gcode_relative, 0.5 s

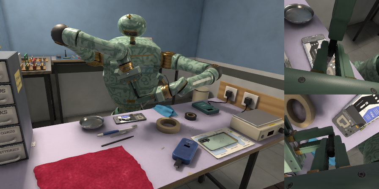R 494 17 138, 11 39 -92, -23 -89 -40, 11. L 499 36 108, -23 -88 -41, -97 26 -1, 13. Base. Camera 1282 -34 419, -94 9 -34, 8 100 5

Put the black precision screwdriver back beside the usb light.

T1 G91 G1 X0.1 Y0.1 Z0.1 A0.0 B-0.1 C-0.1 S36.7
T2 G91 G1 X-0.9 Y0.0 Z-0.6 A0.4 B-0.2 C0.0 S10.4
